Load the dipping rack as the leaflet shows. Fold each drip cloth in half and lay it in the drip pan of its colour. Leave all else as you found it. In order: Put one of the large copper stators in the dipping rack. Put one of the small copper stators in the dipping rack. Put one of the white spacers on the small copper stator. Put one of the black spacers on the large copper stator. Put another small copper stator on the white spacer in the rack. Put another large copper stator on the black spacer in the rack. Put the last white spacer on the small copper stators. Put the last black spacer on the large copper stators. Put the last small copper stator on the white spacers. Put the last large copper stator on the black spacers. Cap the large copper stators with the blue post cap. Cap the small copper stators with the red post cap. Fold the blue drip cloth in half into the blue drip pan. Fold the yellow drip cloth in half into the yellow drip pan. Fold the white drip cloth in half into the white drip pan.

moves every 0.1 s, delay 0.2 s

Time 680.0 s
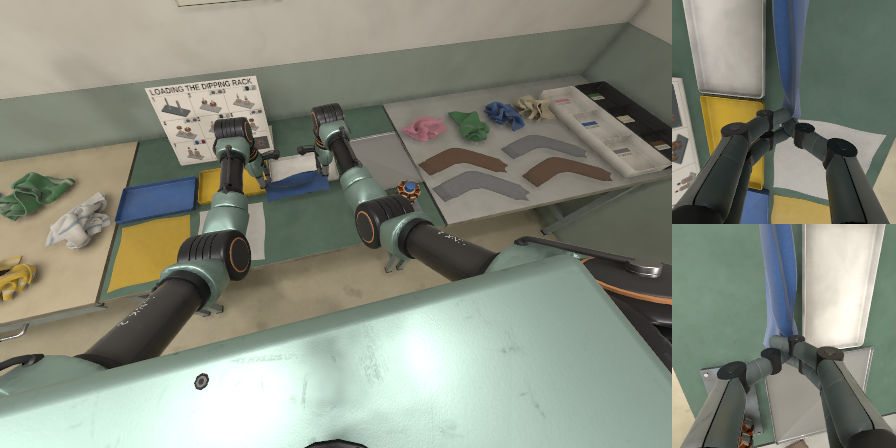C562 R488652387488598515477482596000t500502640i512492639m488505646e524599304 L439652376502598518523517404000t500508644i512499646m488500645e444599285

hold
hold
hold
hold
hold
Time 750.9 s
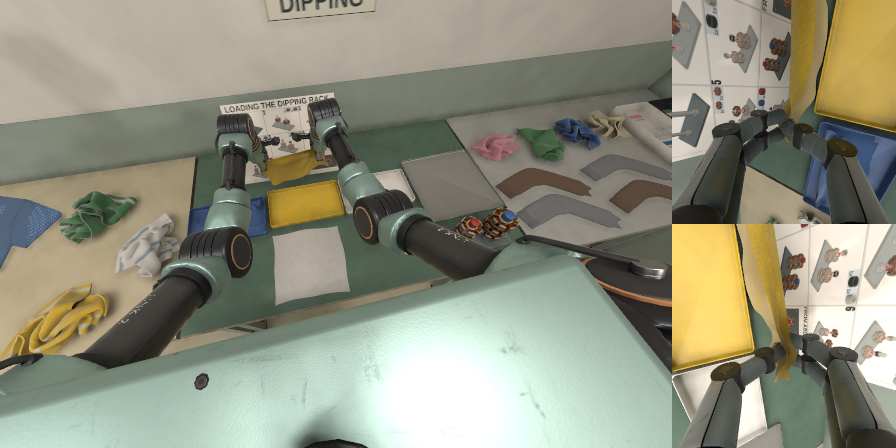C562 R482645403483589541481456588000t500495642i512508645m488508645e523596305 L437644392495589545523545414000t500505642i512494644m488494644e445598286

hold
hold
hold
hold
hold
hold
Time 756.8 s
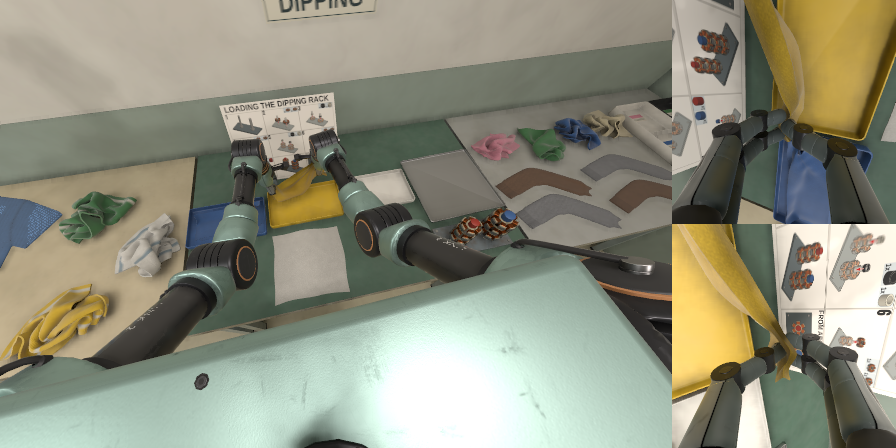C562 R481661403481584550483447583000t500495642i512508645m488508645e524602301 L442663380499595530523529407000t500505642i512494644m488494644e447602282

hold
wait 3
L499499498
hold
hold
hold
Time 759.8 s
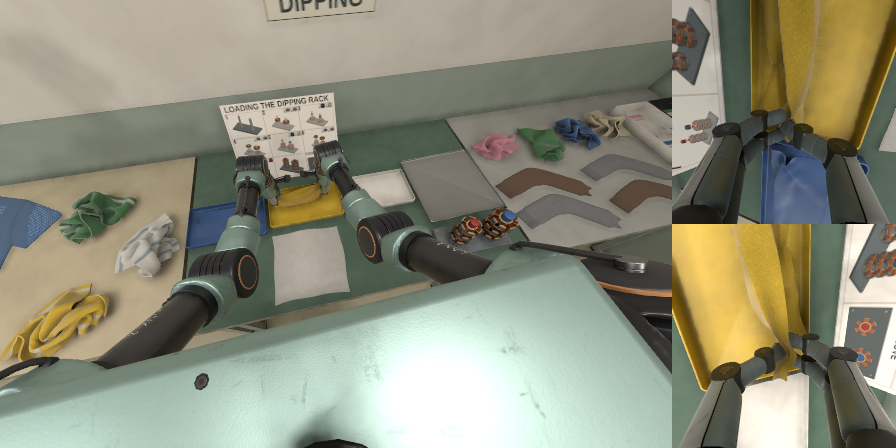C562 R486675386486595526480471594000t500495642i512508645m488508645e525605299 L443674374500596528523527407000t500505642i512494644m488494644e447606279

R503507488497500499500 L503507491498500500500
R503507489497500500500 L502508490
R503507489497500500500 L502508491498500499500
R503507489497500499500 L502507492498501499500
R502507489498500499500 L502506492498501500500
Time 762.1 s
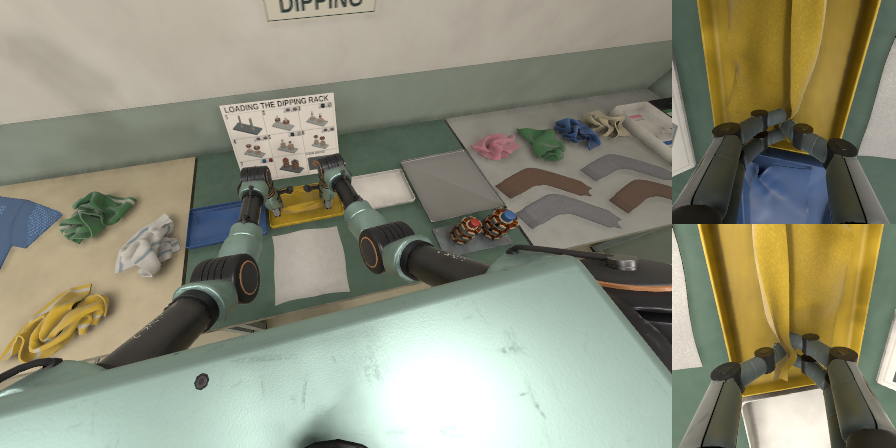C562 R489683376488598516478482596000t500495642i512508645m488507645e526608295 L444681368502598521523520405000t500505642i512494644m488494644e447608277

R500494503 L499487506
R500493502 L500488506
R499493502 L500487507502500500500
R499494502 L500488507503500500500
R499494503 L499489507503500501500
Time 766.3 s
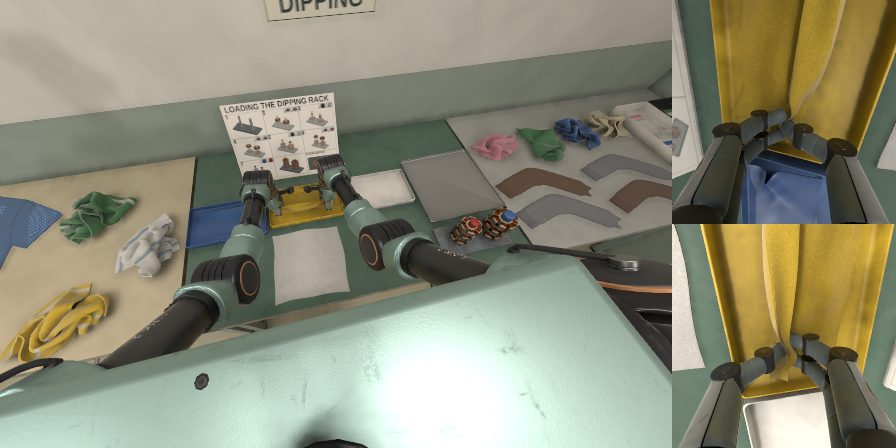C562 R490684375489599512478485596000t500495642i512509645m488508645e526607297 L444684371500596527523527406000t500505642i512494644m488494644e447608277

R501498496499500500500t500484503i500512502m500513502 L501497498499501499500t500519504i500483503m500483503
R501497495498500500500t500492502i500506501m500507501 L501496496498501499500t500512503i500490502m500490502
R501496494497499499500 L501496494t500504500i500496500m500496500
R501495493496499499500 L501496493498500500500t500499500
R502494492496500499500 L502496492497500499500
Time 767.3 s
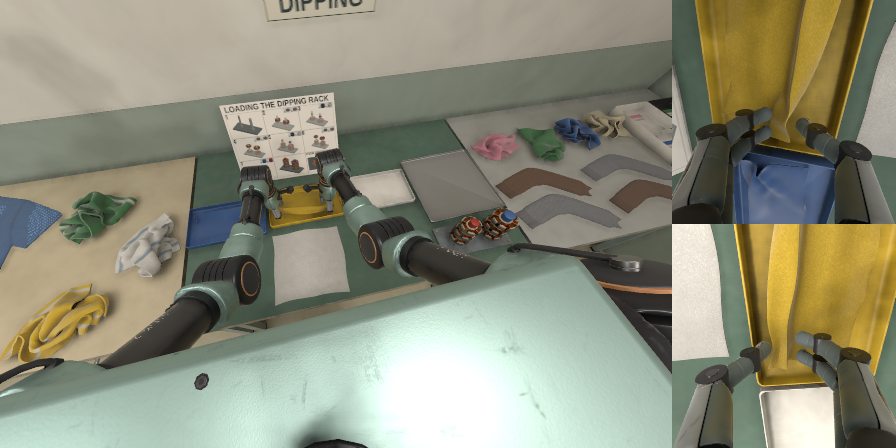C562 R491680370492600501477497597027t500477646i512521646m488521647e526606297 L445680366502598518523517404027t500522646i512478646m488478646e448608277

R500482501t500494500i500507500m500506500 L502483494493501498500t500506500i500494500m500494500
R500482504t500497500i500504500m500503500 L501483494493501498500t500504500i500496500m500496500
R499485504t500492500i500508500m500508500 L502485495495500499500t500508500i500492500m500492500
R499489503 L501488497497500499500
hold
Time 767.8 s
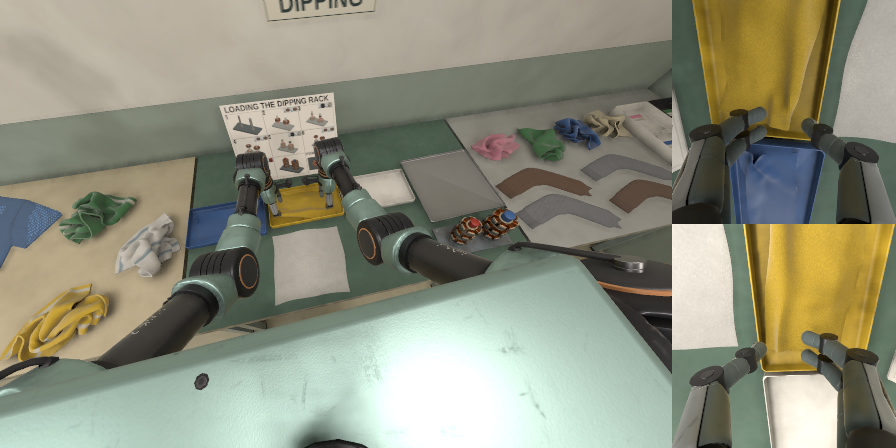C562 R491672371493600499477499597039t500471646i512528647m488528647e525605299 L446672363505600507522506403041t500529646i512472646m488472647e447605280

L500497499499500500500m500498500
L500499498
hold
hold
L499500500501500500500
L498501503503500501500t500499500
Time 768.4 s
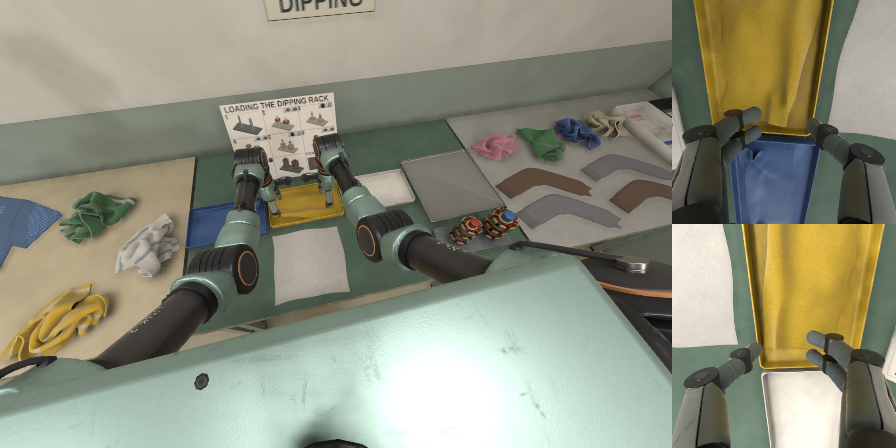C562 R490671371493600499477500597049t500466646i512533647m488533647e525604299 L446671363505600505522504403050t500534646i512467646m488467646e447604280

L497502507505500501500t500495499i500503500m500503500
L496502510506500501500t500497500
R501498499 L494503513508499502500t500494498i500505499m500505499
L493504515509499502500t500498500i500503500m500503500
L493506515510499502500t500496500i500503500m500503500
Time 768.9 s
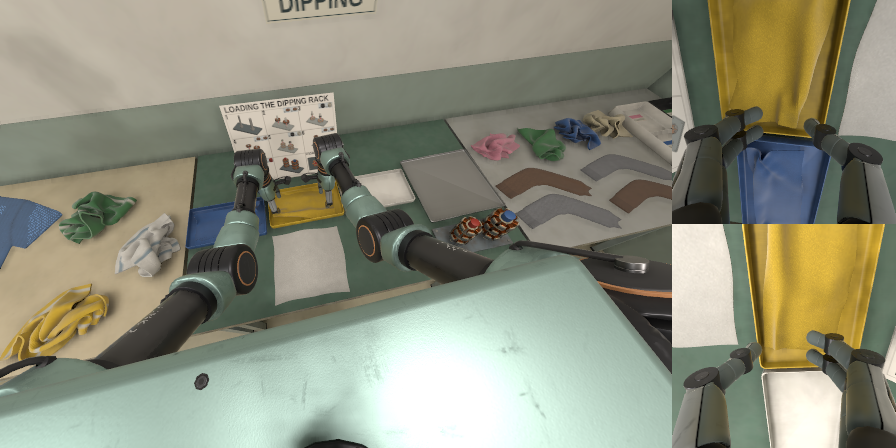C562 R490671371493600499477500597049t500466646i512533647m488533647e525604299 L444673368504599514523512403043t500530645i512470646m488470646e446604280

L493505515510499503500t500492498i500506499m500506499
L494505515510499503500t500499500i500501500m500501500
L495504515510500502500t500493499i500506499m500506499
L495507514510500502500t500502502i500501501m500501501
L495510512510499502500t500497500i500502500m500502500
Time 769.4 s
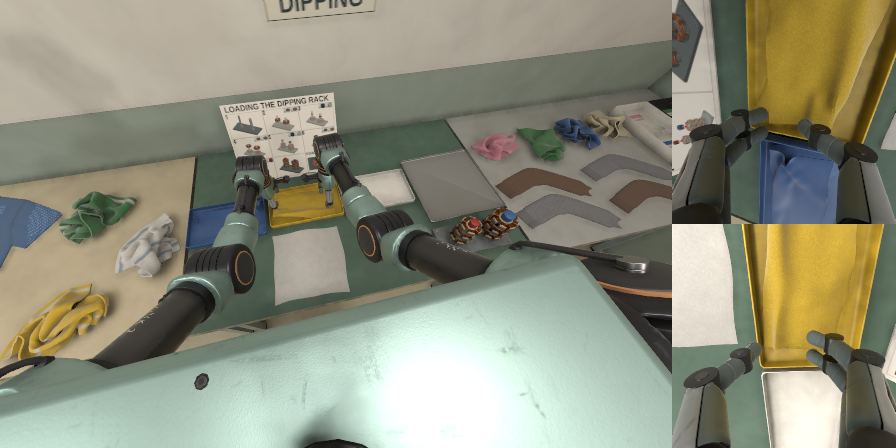C562 R491671372493600499477500597049t500466646i512533647m488533647e525604299 L441676377499595530523529407033t500524644i512475646m488474646e445604281

L496513508509499502500t500502501i500500501m500500501
L498513503507500502500t500496499i500503500m500503500
L499510500505500502500t500501501i500501501m500501501
L500505499504500501500i500501500m500501500
hold
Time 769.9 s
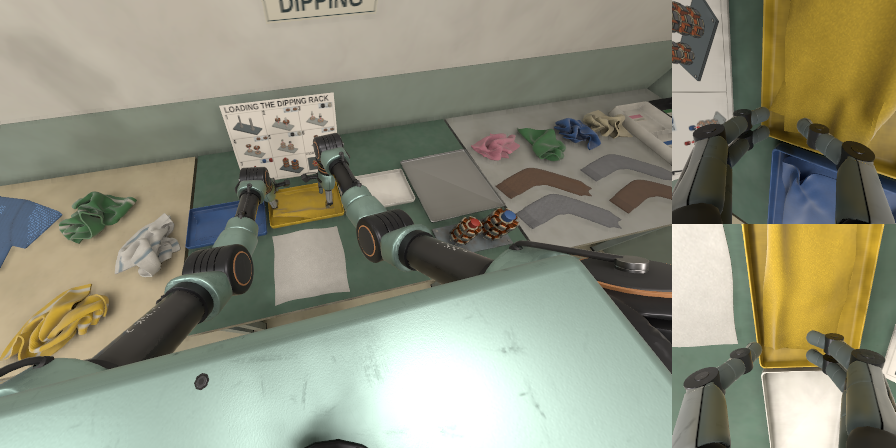C562 R491671372493600499477500597049t500466646i512533647m488533647e525604299 L439682381496590543522542412028t500522645i512477646m488477646e444605280

Lt500501500
hold
hold
L500500499
L500501499
L500501498500499500500
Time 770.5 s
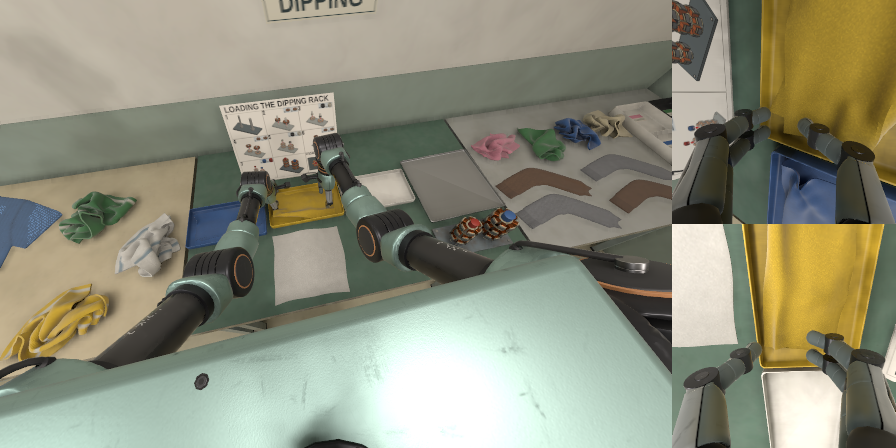C562 R491671372493600499477500597049t500466646i512533647m488533647e525604299 L439683382496590544522544413030t500524645i512478646m488477646e445605279

L501501498
hold
hold
L500499499
L500500501501500500500
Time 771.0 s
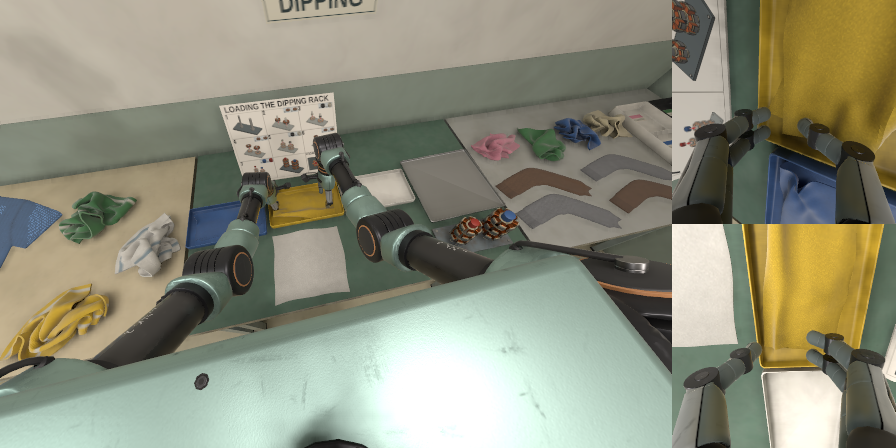C562 R491671372493600499477500597049t500466646i512533647m488533647e525604299 L439684382495590544523544413029t500524645i512478646m488477646e444605280

L500500502
L500499502501500500500
L500499502502500500500
L501499502t500502501
L501499502501500501500
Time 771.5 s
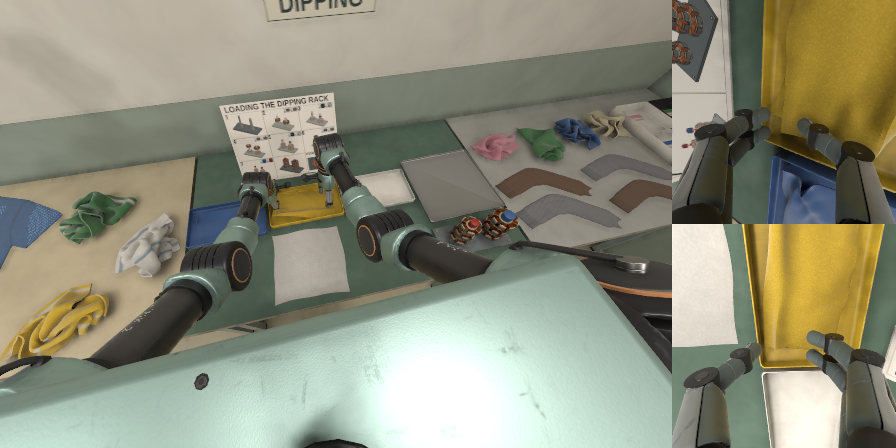C562 R490671372493600499477500597049t500466646i512533647m488533647e525604299 L439684383495589546523545414029t500523645i512478646m488477646e444603282

L501499502501500501500
L500499501
L500499500501500500500t500502501
hold
hold
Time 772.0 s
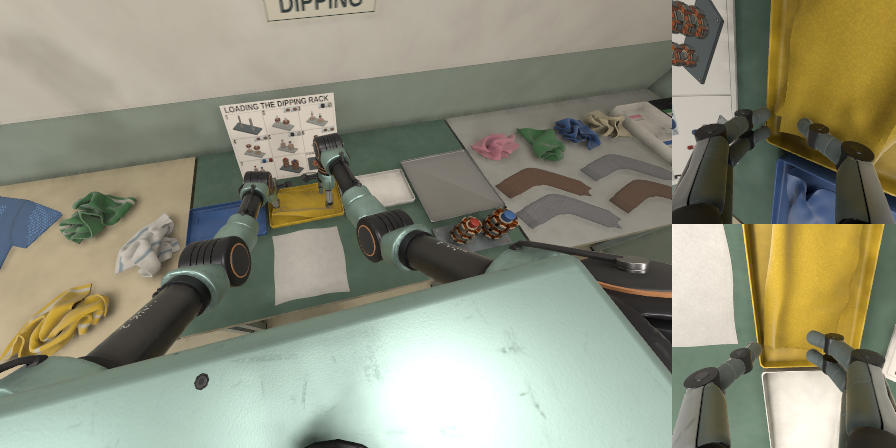C562 R490671372493600499477500597049t500466646i512533647m488533647e525604299 L439684385495588547523547415029t500524645i512478646m488477646e444601284

Lt500502500
hold
Lt500503500
Rt500499500i500501500m500501500 L500498498
L500495498t500503501
R500499498t500497500i500503500m500503500 L500490497
L501484496500500500500
R501499498t500495500i500505500m500505500 L502480493497500499500t500499500
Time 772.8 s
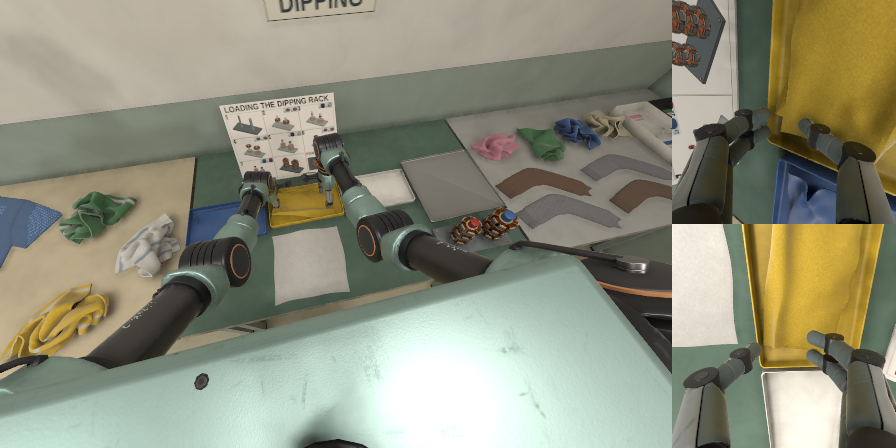C562 R491671372493600499477500597050t500466646i512533647m488533647e525604299 L439683385495588547523547415031t500526646i512478646m488477646e444603282

R501499498 L503479489492501498500t500498499
R502500498t500494500i500506500m500506500 L503482484488501498500t500504499i500493500m500493500
L503487479487501498500
R501500498500500499500t500494500i500506500m500506500 L504493476487501497500t500507500i500492500m500492500
L505495476487501497500t500509500i500491500m500491500
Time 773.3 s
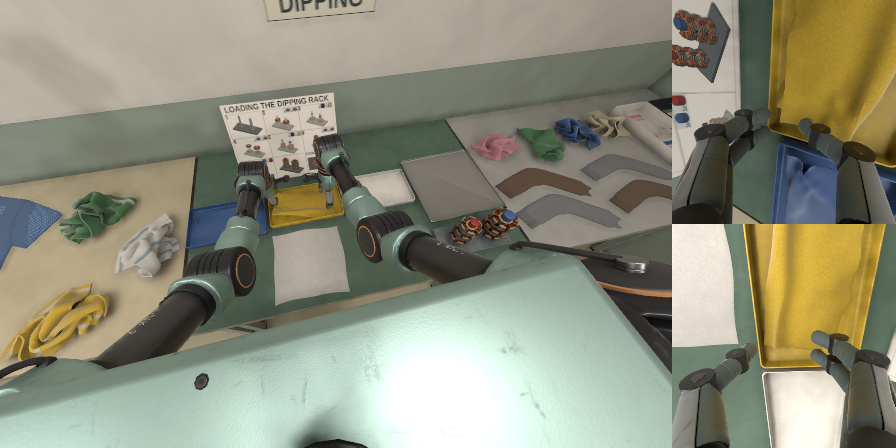C562 R491672371493600499477500597062t500460646i512539647m488539647e525604299 L440675379497593536523535409035t500527645i512475646m488475647e446605279

R501499498t500494500i500506500m500506500 L504494476487501498500
R501500498 L504494476486501498500t500512500i500488500m500488500
Rt500495500i500505500m500505500 L503496476487500497500t500506500i500494500m500494500
R501500498 L503496478489500497500t500512500i500487500m500488500
Rt500497500i500503500m500503500 L502498482491501498500t500505500i500494500m500494500
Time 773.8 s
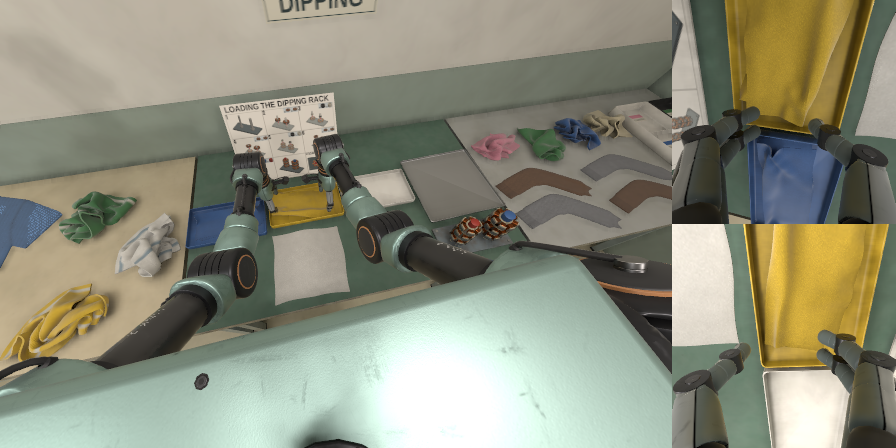C562 R491672371494600499477500597077t500452646i512546647m488546647e525605299 L442672367502599513522512403060t500540645i512462647m488462647e446605280

Ri500502500 L502498488494501499500t500509500i500491500m500491500
L501498493496500500500
hold
hold
hold
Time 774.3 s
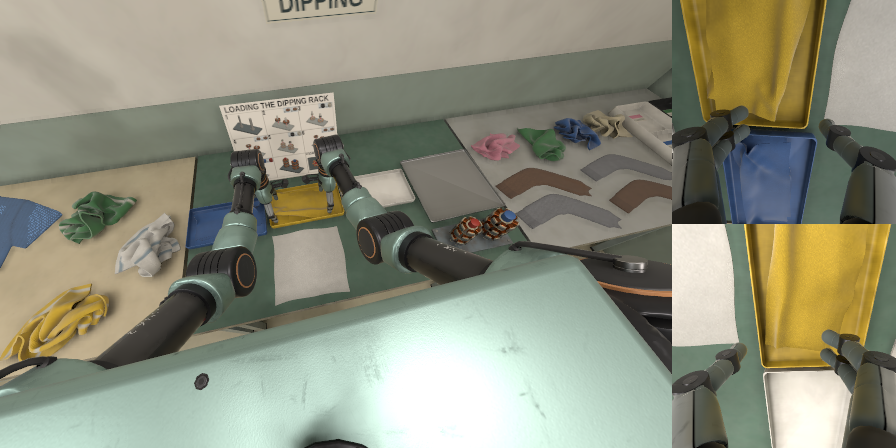C562 R491672371494600499477500597083t500449646i512549647m488549647e525605299 L443672360504600501522500403082t500550645i512451647m488452647e446605280

Lm500499500 B499500500
B492501500
B479502500
B463503500
B450504500
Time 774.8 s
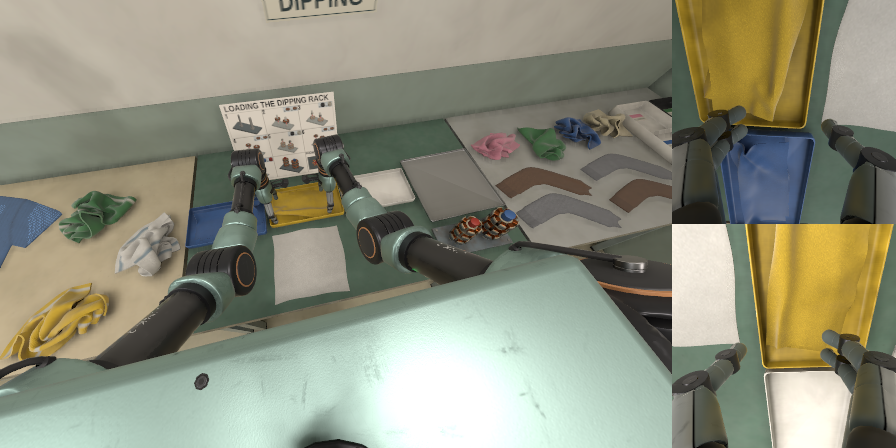C562 R491673370494600498477500597083t500449646i512549647m488550647e525605296 L443672359504600501522500403084t500551645i512451647m488450647e446605277

B443505500
B440505500
B440505500
R500501502500500499500 B446505500
B456504500
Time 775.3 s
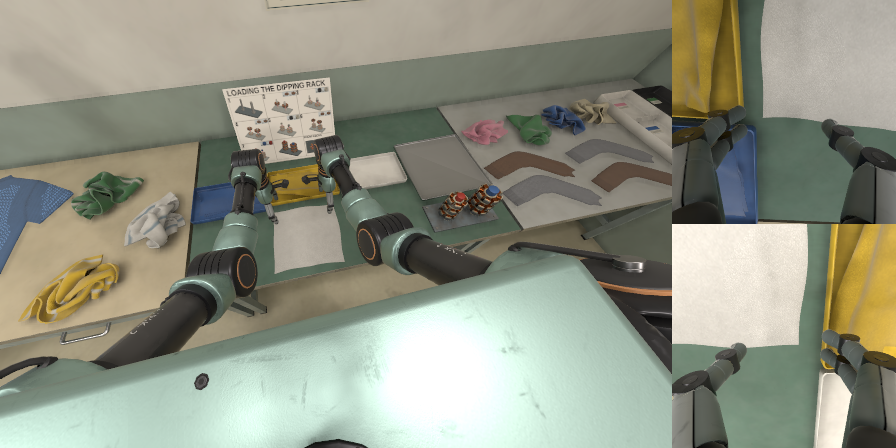C561 R491672371494600499477500597083t500449646i512549647m488550647e525605300 L443671361504600502522501403084t500551645i512451647m488450647e446605281

B469502500
B484501500
hold
hold
hold
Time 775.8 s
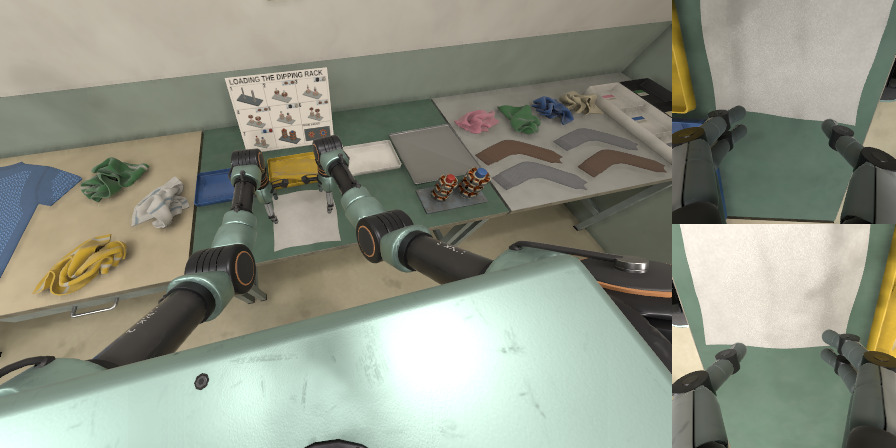C561 R491672372494600499477499597083t500449646i512549647m488550647e524604301 L443672361504600502522501403084t500551645i512451647m488450647e445605283

hold
hold
hold
hold
hold
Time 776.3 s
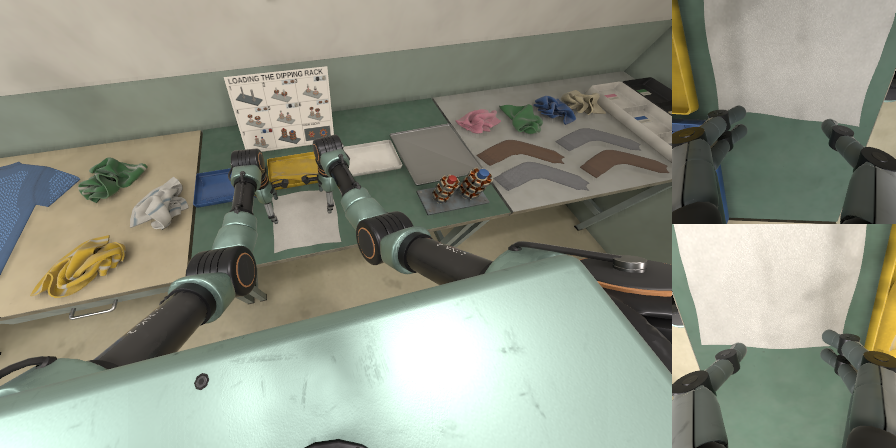C562 R491672371494600499477500597083t500449646i512549647m488550647e525605299 L443672360504600501522500403084t500551645i512451647m488450647e446605280

hold
hold
hold
hold
hold
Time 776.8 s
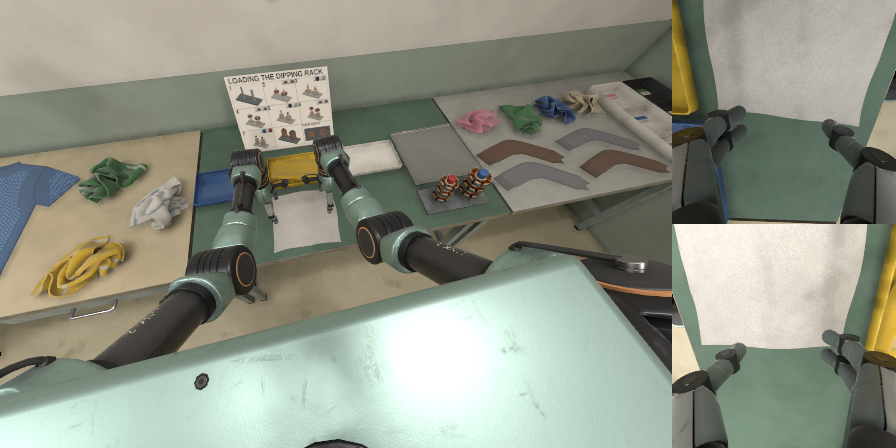C562 R491672371494600499477500597083t500449646i512549647m488550647e525605298 L443672360504600501522500403084t500551645i512451647m488450647e446605280

hold
hold
R501500498 L501500498
R501502497 L501502497
R502505495500501500500 L503506496500501500500
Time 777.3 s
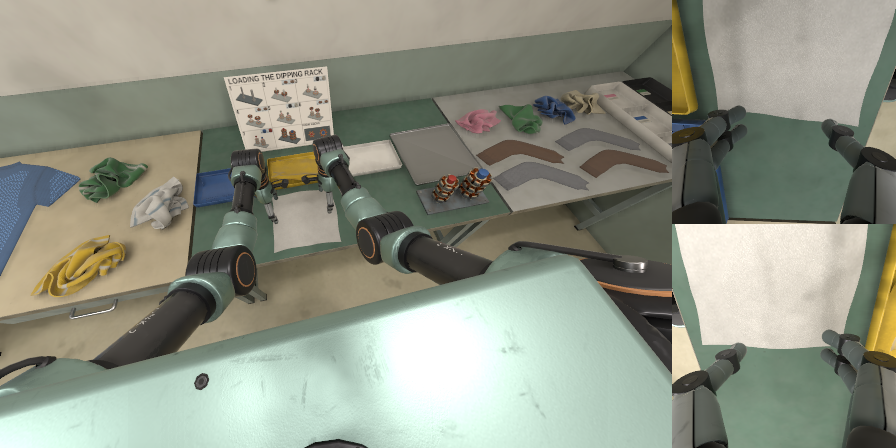C562 R491672371494600499477500597083t500449646i512549647m488550647e525605298 L443672360504600501522500403084t500551645i512451647m488450647e446605280

R502508494 L504509496
R504511493501501500500 L504511496501501500500
R504512493501501500500 L504513495501501501500
R505512492500502500500 L504514495500502501500
R504512493 L505514495500502500500
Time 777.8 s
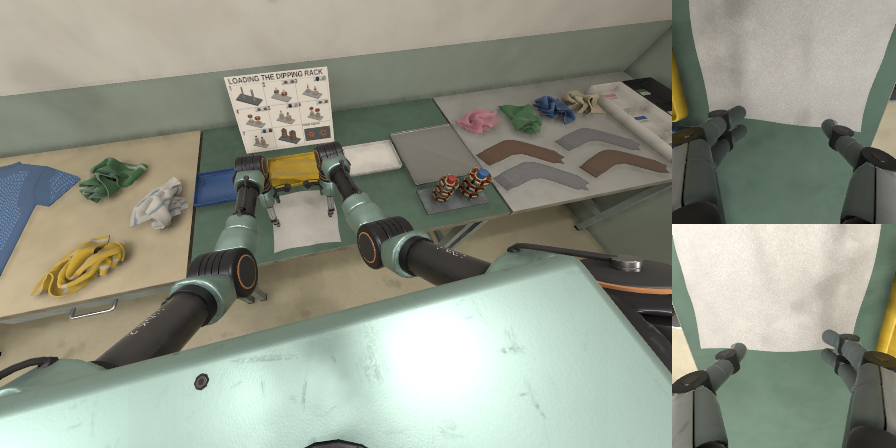C562 R492677368495600499478499598083t500449646i512549647m488550647e526607296 L445677359504600502521501402084t500551645i512451647m488450647e447606279

R503513494501501500500 L503513496
R502514494501501499500 L502513496500501500500
R501513495501502499500 L501511497
R501510496 L501508497501501500500
R501508496 L501506497501501500500
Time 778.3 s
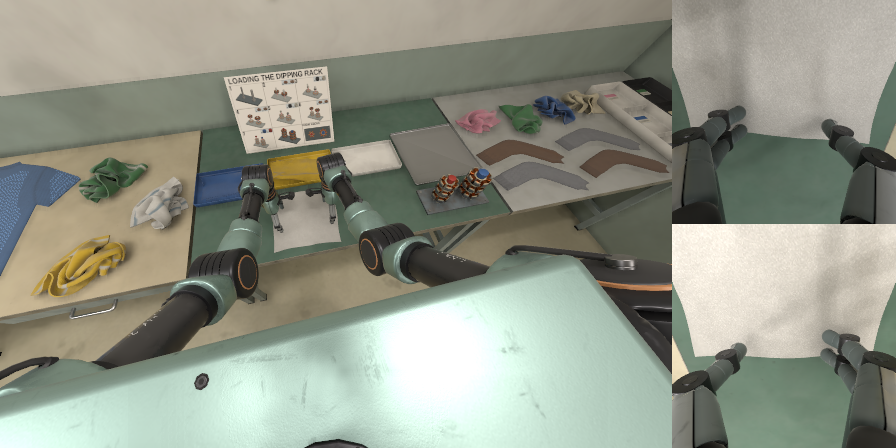C562 R494685366495600500481499598083t500449646i512549647m488550647e526609294 L446685357504600501518500402084t500551645i512451647m488450647e447606279

R501504497 L501504498
R501501498
hold
hold
hold
R500500499 L500500499
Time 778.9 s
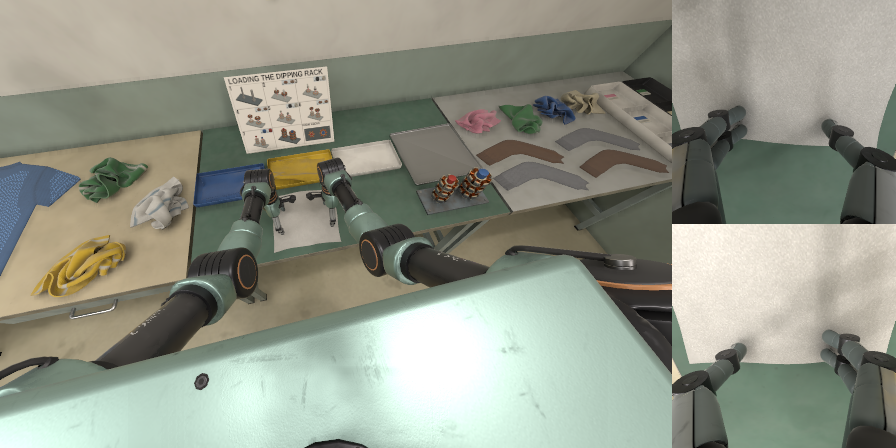C562 R494687365495600500481499598083t500449646i512549647m488550647e527609293 L447687357504600502518501402084t500551645i512451647m488450647e446606279

R500503499 L500502499
R500504499 L499504499
R500503499 L500504499
hold
Rt500500499 L500503498m500498500
Rm500501500
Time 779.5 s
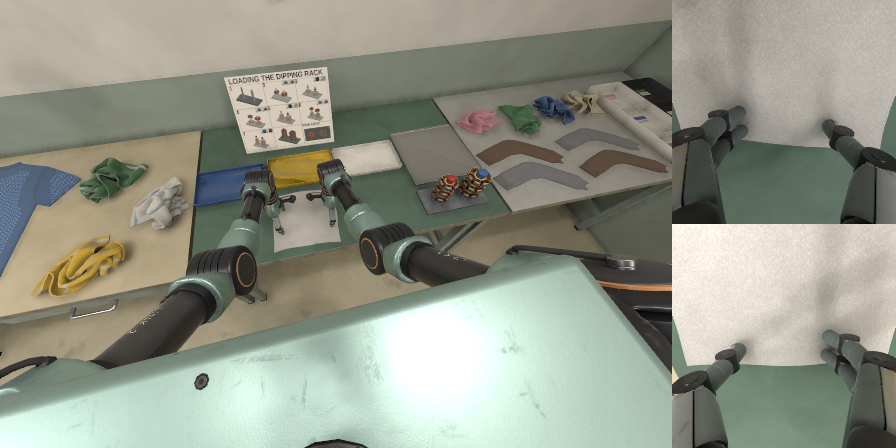C561 R494688366495600501481498598084t500449646i512549647m488550647e526609295 L446688358504600503518502402084t500552645i512451647m488451646e446605281

R500503499
Rt500501500 Lt500499500m500497500
hold
Lt500499501m500497501
Rt500502501
Rm500502501 Lm500497501
Rt500504501i500498500m500498501
Rt500508500i500495500m500494500 Lm500496500
Rt500513500i500491500m500490500 Lt500499500
Rt500514500i500491500m500489500
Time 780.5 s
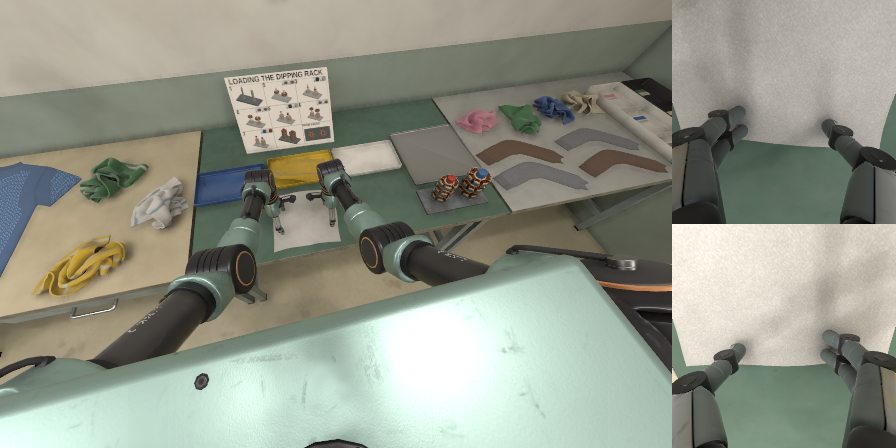C561 R494688366496600501481498598083t500449646i512549647m488549647e526609296 L446688358504600502518502402083t500551646i512451647m488451647e446605282

Rt500510500i500494500m500491500
Rt500506500i500498500 Lm500495500
Rt500503500i500501500m500495500
Rt500500499i500503500m500497500
Rt500497500i500505500m500500501 Lm500495500
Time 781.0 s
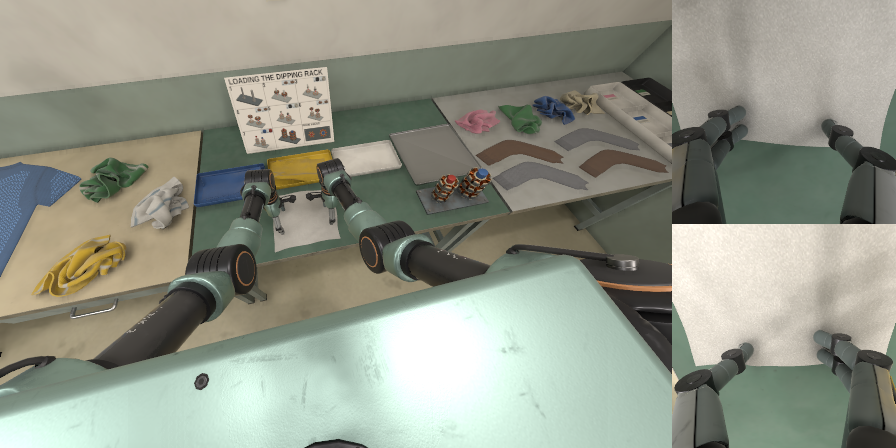C561 R493688366495600501481498598069t500457646i512541647m488545646e526608296 L446688358504600502518502402083t500551646i512451647m488451647e446605281

Rt500496500i500505500m500501500 Lt500499500
Rt500496500
Rt500496500m500502500 Lm500494500
Rt500495500
Rm500502501
Rt500498501i500498500m500500501
hold
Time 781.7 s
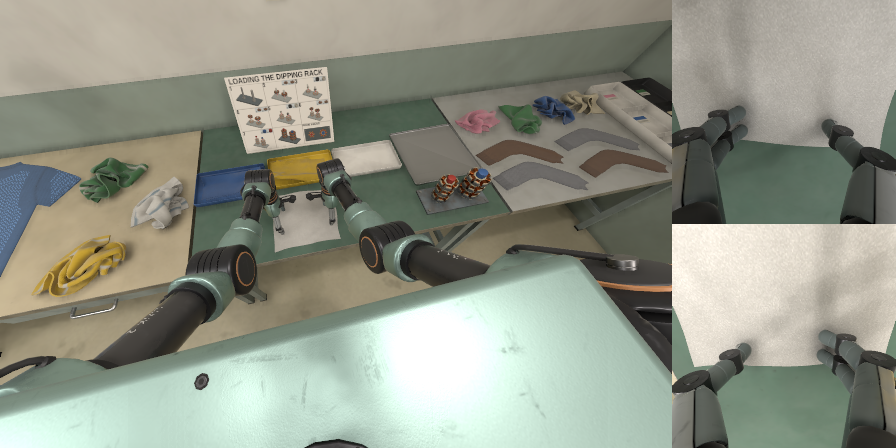C561 R493688366495600501481498598074t500453646i512545647m488545647e526609296 L446688358504600502518502402083t500551646i512451647m488451647e446605281

Rt500503500m500498500
R501503498t500510499i500493500m500492500 Lm500493500
Rt500517498i500488499m500487499
Rt500520498i500486499m500483499
Rt500514498 Lt500499499
Rt500507499i500493499m500486499
Rt500501500i500497500m500490499
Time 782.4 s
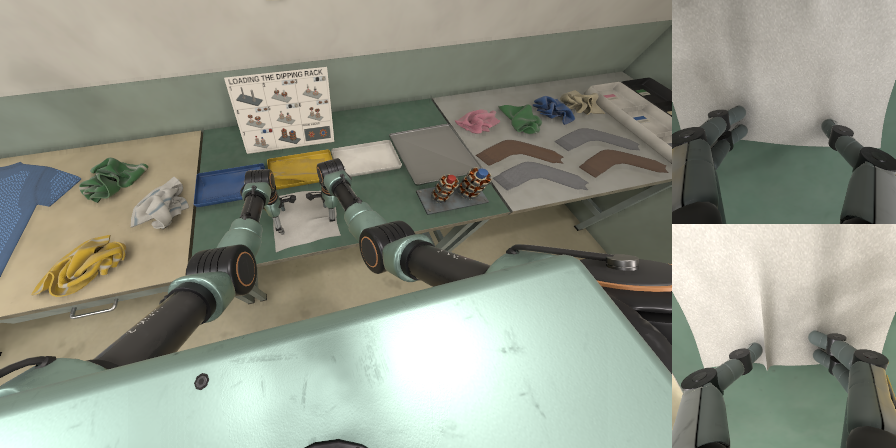C561 R493688366495600502481497598045t500472644i512531646m488537646e526609296 L446688358503600502518502402084t500551645i512451647m488451647e446605281

Rt500494501i500503500m500497500
Rt500487502i500509501m500504501 Lm500492499
Rt500486502i500511501m500506501 Lt500499501
Rt500489501m500506501
Rt500491501m500507501 Lt500500501m500493500
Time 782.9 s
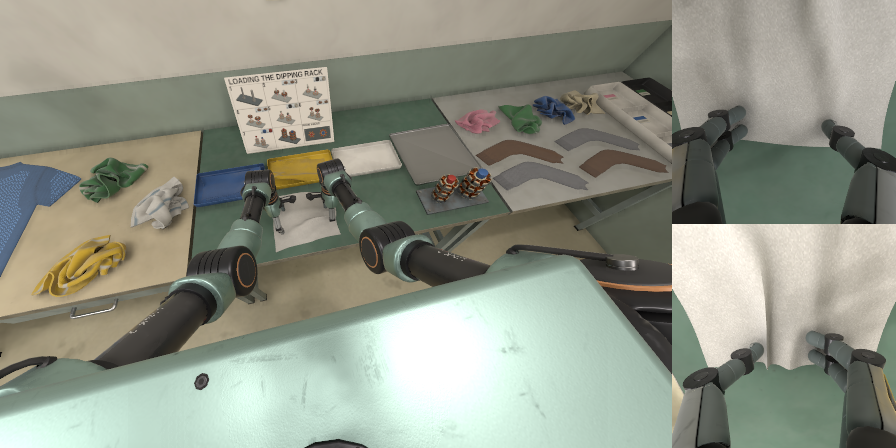C561 R494688366495600501481498598053t500465645i512536646m488535646e526609296 L446688358503600503518502402084t500551645i512451647m488450646e446605281

Rt500492501m500507501 Lm500497500
Rt500493500m500508501
Rt500494500m500509501 Lm500500501
Rm500509501
Rt500503500i500498500m500499501 Lm500502501
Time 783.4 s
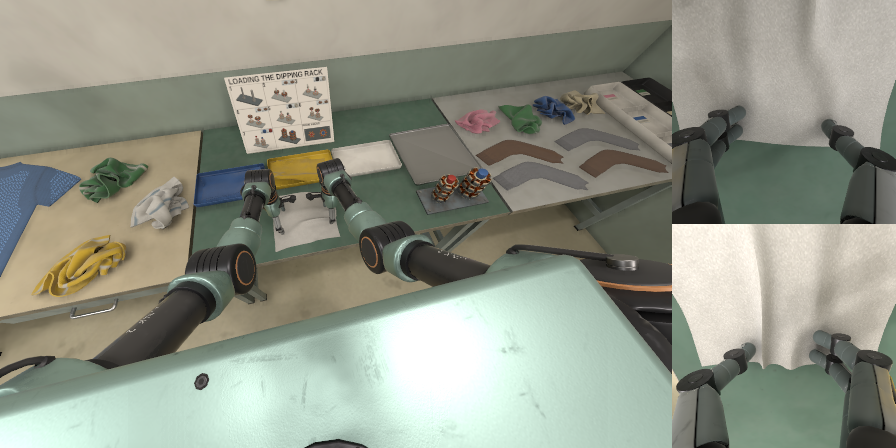C561 R494688366495600501481498598064t500457645i512540647m488537646e526609295 L446688358504600502518501402086t500551645i512451647m488445646e446604281

R501503499499500501500t500511500i500493500m500494500 Lt500498500i500502500
Rt500518498i500489499m500488499 Lt500494500i500505500m500506500
Rt500519497i500488498m500487498 Lt500489500i500508500m500509500
Rt500516497i500489498m500485498 Li500507500
Rt500507499m500487499 Lt500491500
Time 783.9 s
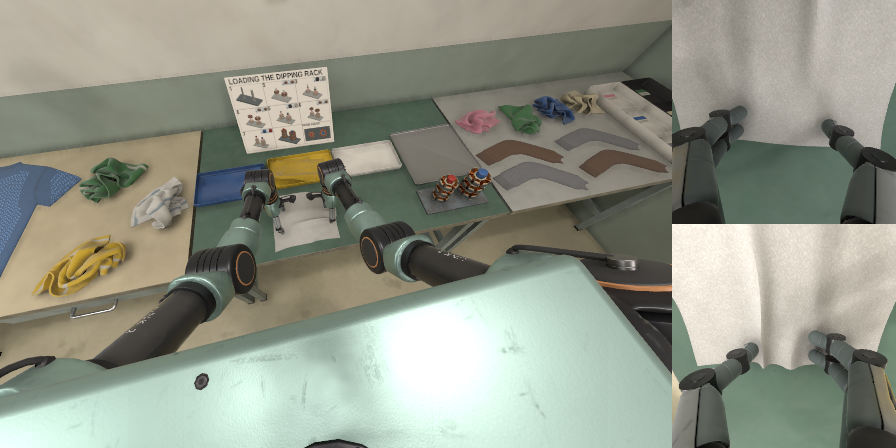C561 R494688366495600501481498598044t500471644i512531646m488533646e527609296 L446688358504600502518501402083t500551645i512454647m488447646e446604281

Rt500502500i500496500 Lt500494500i500501500m500507501
Rt500497501i500501501m500495500 Lm500505501
Rt500492502i500506502m500502501 Lt500497500i500499500
Rt500488503i500509502m500506501
Rt500490502i500508501m500506501
